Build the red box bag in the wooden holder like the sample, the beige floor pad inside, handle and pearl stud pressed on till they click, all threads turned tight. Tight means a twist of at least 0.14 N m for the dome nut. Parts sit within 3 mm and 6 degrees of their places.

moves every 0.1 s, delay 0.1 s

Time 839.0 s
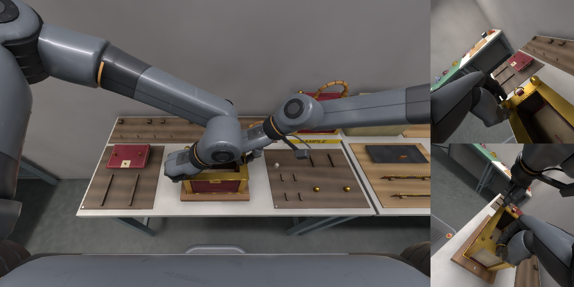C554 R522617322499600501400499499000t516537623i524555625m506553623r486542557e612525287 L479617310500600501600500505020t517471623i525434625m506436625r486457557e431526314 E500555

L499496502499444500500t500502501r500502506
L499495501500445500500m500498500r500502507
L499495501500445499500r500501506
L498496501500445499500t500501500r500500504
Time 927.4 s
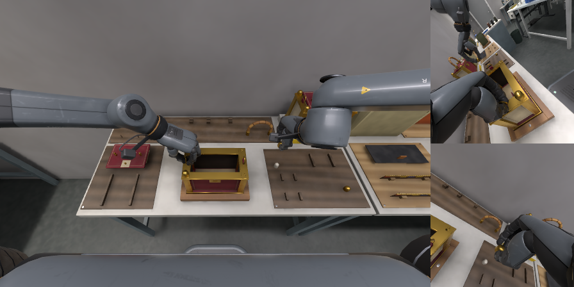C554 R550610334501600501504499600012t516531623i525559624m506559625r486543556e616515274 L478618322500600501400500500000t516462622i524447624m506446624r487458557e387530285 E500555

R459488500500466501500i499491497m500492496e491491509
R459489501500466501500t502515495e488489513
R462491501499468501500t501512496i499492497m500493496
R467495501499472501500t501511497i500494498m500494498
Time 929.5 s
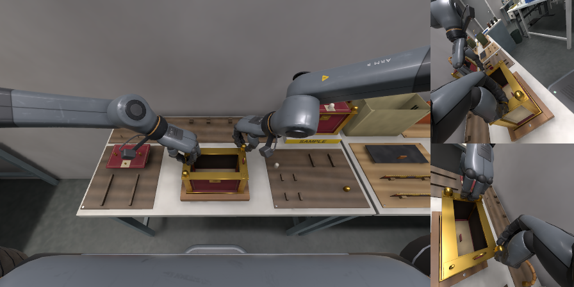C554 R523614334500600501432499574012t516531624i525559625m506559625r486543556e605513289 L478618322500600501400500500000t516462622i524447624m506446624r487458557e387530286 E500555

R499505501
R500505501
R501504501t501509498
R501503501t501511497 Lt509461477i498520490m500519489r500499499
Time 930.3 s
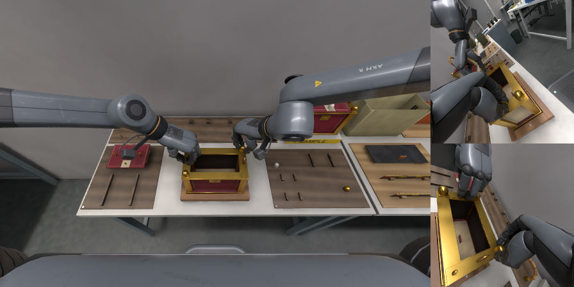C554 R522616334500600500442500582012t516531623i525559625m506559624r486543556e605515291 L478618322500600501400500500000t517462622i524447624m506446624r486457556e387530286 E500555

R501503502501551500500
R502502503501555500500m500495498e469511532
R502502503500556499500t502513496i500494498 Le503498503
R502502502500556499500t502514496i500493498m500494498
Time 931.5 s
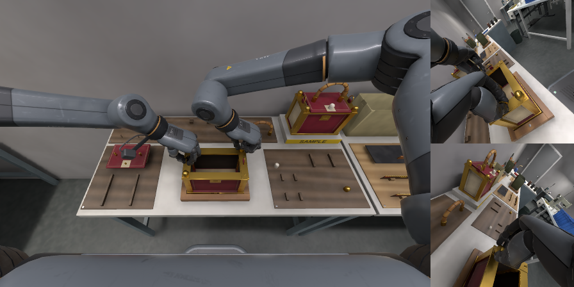C554 R523616334500600501598500482012t516530624i525558624m506558624r486543556e573532315 L478618321500600501400500500000t517462622i524447624m506446624r486457556e388529286 E500555

R502502500500536500500
R502502500500520500500t502510497i500497499m500497499
Rt502509498
R502502501499502500500m500498499
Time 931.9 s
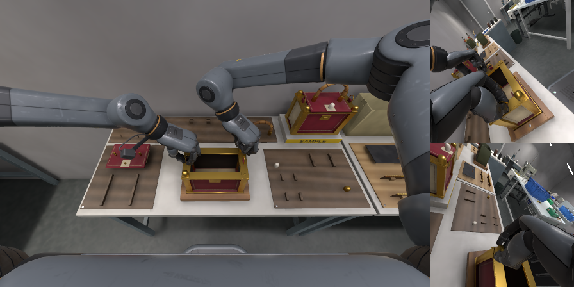C554 R523615334500600501582501443012t516530623i525558625m506559624r486543556e573535316 L478618322500600501400500500000t517462622i524447624m506446624r486457556e388529285 E500555

Rt502510497
Rm500497499
R501502501t501508498i500498499m500498499
R500503501500499500500t500503500i500499500m500499500
R498503501500497500500t500499500i500501500m500501500
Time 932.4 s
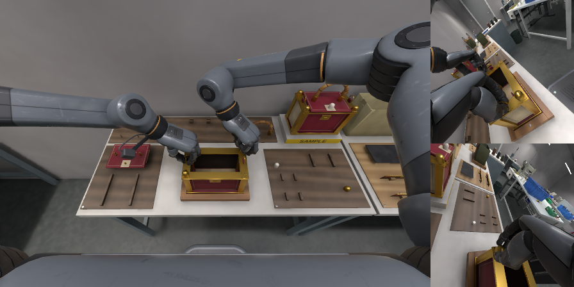C554 R523615334500600501581501442013t516530623i525559624m506559624r486543556e573535316 L478618322500600501400500500000t517462622i524447624m506446624r486457556e388529286 E500555

R498503500500487500500t500498500i500501500m500501500
R499502500500476500500t500498500i500501500m500502500
R499500500500463500500t500497500i500502500m500502500
R500500500500454500500t500495500i501506500m500507500r500499502
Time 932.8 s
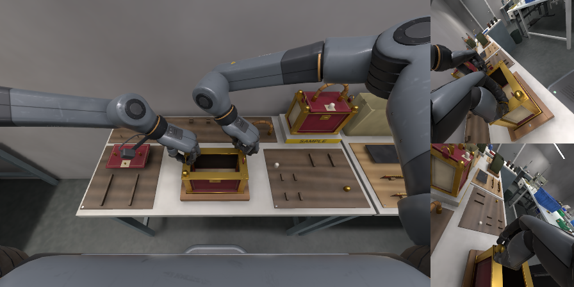C554 R523616334500600501593501465017t516528623i525561625m506561625r486543556e572534316 L478618321500600501400500500000t517462622i524447624m506446624r486457556e388529285 E500555

R500499501500451499500t501498500i501507499r500499505
R501498501500451499500r500497506
R501496500500450500500i500502500r500498506e512474490
R501494500500450500500t500501500r500499505
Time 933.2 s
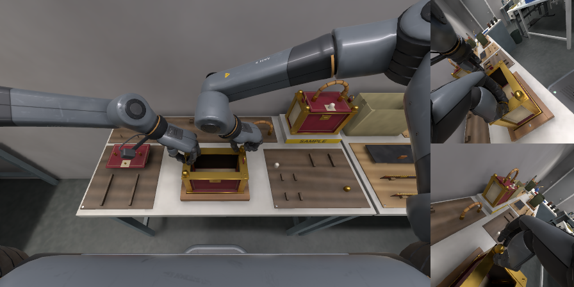C554 R523615334500600501593499536026t517525623i525568624m506567625r487540562e573526314 L478618322500600501400500500000t517462622i524447624m506446624r486457556e388529285 E500555

R501493500500450500500i500499500r500500504
R501495500499451500500i500499500
R501497500499451500500
R502500500500450500500
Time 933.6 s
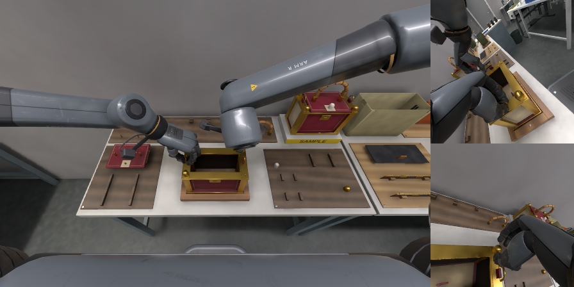C554 R523613333500600501543499590025t517526624i525568624m506567625r487540566e583517308 L478618322500600501400500500000t517462622i524447624m506446624r486457556e388529286 E500555

R502500501500450500500e539490469
R502501501500451500500
R501501501499453500500
R501503501499455501500e515490479
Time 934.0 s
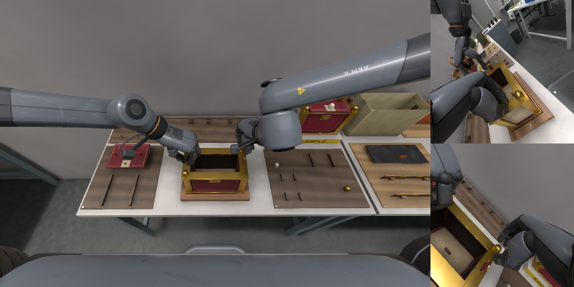C554 R523613333501600501471499596025t517526624i525567625m506567625r487540566e599513295 L478618322500600501400500500000t517462622i524447624m506446624r486457556e388529286 E500555

R501503502500464501500e506492488
R501505503500475501500e503498496
R501507503499481501500e500501501
R501506503499486501500e500502502
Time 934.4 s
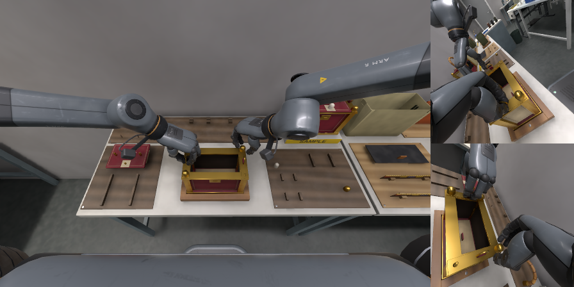C554 R523615333500600501429499571025t517526624i525567625m506567625r487540566e603510290 L478618322500600501400500500000t517462622i524447624m506446624r486457556e388529286 E500555

R501503503500493500500
hold
R500501501
Lt509462478i498521489m500519490
Rt500505500i500496500m500495500
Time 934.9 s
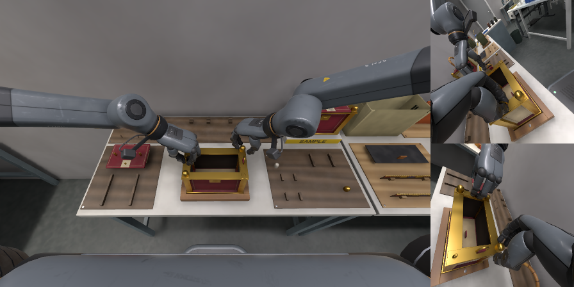C554 R523616333500600501423500564025t517526624i525567625m506567625r487540566e603511290 L478618322500600501400500500000t517462622i524447624m506446624r486457556e388529286 E500555

R499501501e502504500
Ri500495500m500495500e504506500
R500501501500501500500t500504500i500495500m500496500
Rt501507498i500496499m500497499e503504499
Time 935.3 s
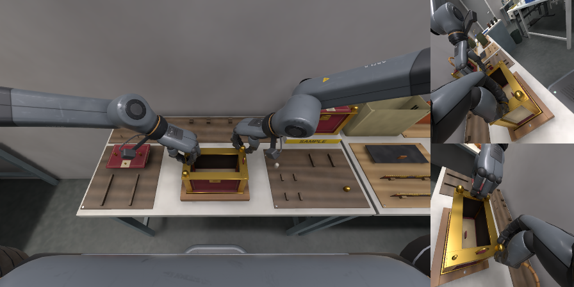C554 R523616333500600501423499564016t517531624i525564625m506562625r487540566e604513290 L478618322500600501400500500000t517462622i524447624m506446624r486457556e388529286 E500555

R500501501500502500500t502516494i499492497m500493496r500500497
R500501500500506500500t502517494i499492497m500493496
R500501500499514500500i499491497m500493497r500500497
R500500500499523500500t502516495i499490497m500492497r500500497
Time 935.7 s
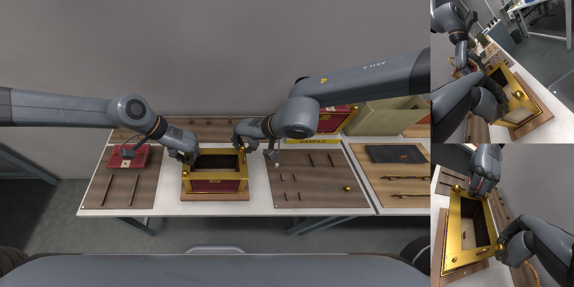C554 R523616333500600501428499569011t516534623i525562624m506560624r487540564e604513290 L478618322500600501400500500000t517462622i524447624m506447624r486457556e388529286 E500555

R500500500500533500500t503518494i499489497m500491497r500500497
R500500501501540500500t503521493i499488496m500490496r500500497
R499500501501545500500t504522492i499487496m500489496r500500497
R499500501500548499500t503520493i499488496m500491496
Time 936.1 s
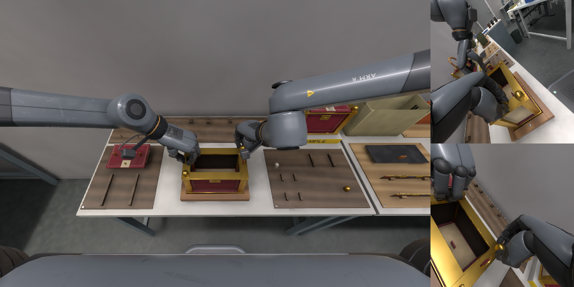C554 R523616333499600501471499596011t516534623i525562625m506560624r487540560e604518293 L478618322500600501400500500000t517462622i524447624m506447624r486457556e388529286 E500555

R500500502500550499500t503517494i499489497m500492497r500501498e464509533
R500500502500551499500t503515495i499491497m500493497
R500500502500551500500t502513496i499492498m500495498r500501499
R501500502500551500500t502512496i499493498m500496498r500501499
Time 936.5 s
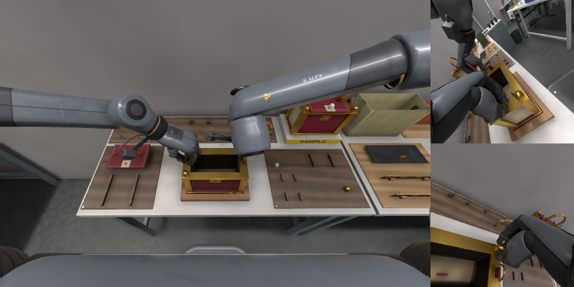C554 R523616333500600501543499590011t517533623i525562625m506559624r487541558e591523306 L478618322500600501400500500000t517462622i524447624m506446624r486457556e388529286 E500555

R501500502500551499500t502511497i500494498r500501499
R500500502499551499500t502510497m500497499r500501499
R501501501499550500500i500495498m500498499r500501499e475510510
R501500502500550500500e477501507
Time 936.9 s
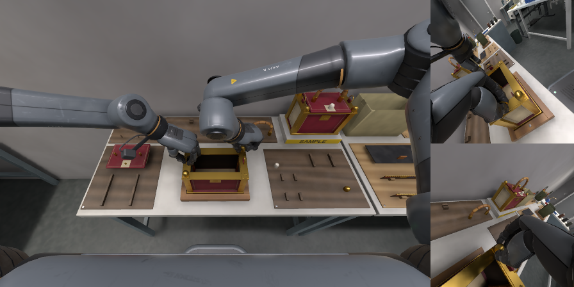C554 R523616334500600501593500536012t517532623i525562625m506559624r487542557e579532314 L478618322500600501400500500000t517462622i524447624m506447624r486457556e388529286 E500555

R501500502500550500500m500497498e483496504
R501500502500550500500t502514496i499493498m500496498e489502503
R502500502500544500500t502515495
R502500502500535500500i499492497m500495498
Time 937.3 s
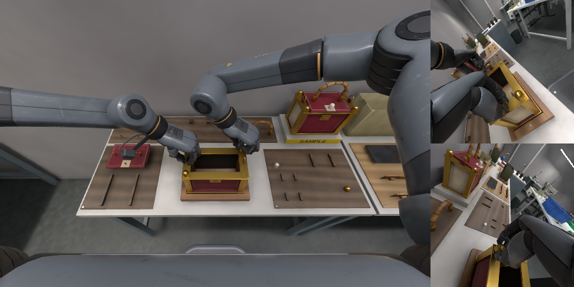C554 R523616334500600501594500465012t516532623i525562624m506559624r486543556e571532316 L478618322500600501400500500000t517462622i524447624m506447624r486457556e388529286 E500555

R502500502500521500500
R502500501499509501500
Rt504516495
R501500501500500500500
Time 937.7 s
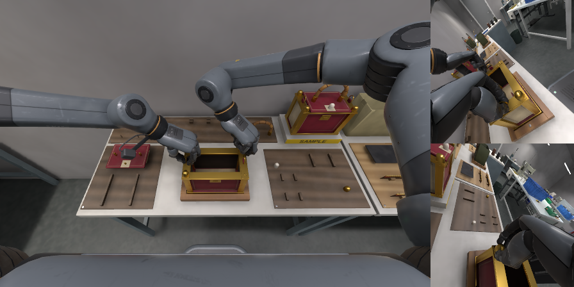C554 R523616334500600500581500441012t516532623i525561624m506559624r486543556e572536316 L478618321500600501400500500000t517462622i524447624m506446624r486457556e388529286 E500555

hold
Rt503514495i499493498
R502500501500499501500t501506498i500497499m500498499
R501500501500497501500t500499500i500501500m500501500
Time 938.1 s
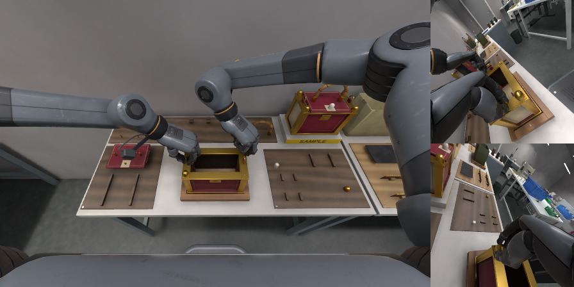C554 R523616334500600501581500441012t516532623i525562624m506559624r486543556e572536316 L478618322500600501400500500000t517462622i524447624m506446624r486457556e388529286 E500555

R501500501500489500500t500499500
R501500501500478500500t500499500i500502500m500502500
R500501500500465500500t500498500i500502500m500502500
R500501500500455500500t500497500i500503500m500504500
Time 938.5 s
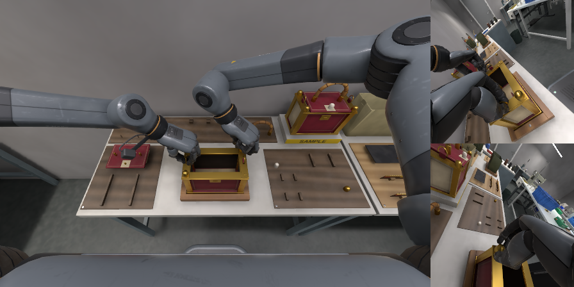C554 R523616334500600501592500462016t516530623i525563624m506561624r486543556e572534316 L478618322500600501400500500000t517462622i524447624m506447624r486457556e388529286 E500555

R500500500500451500500t500497500
R500499500500451500500m500504500r500499503e505478494
R500497500500450500500i500501500r500499505
R501495500500450500500i500501500r500500506
